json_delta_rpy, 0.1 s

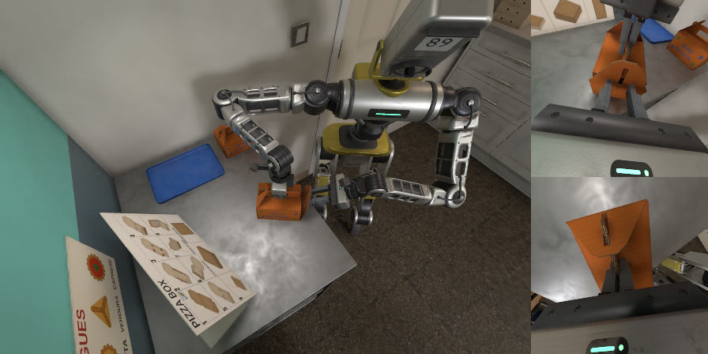R 298 -322 946, 0 0 -100, -100 -2 0, 4. L 296 -207 946, 2 -89 -45, -100 -2 0, 26. Base. Camera 723 -297 1696, -55 -9 -83, -11 99 -4

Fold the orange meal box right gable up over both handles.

{"right": {"grip": 0.05}, "left": {"position": {"x": 0.0, "y": -1.0, "z": 0.2}}}
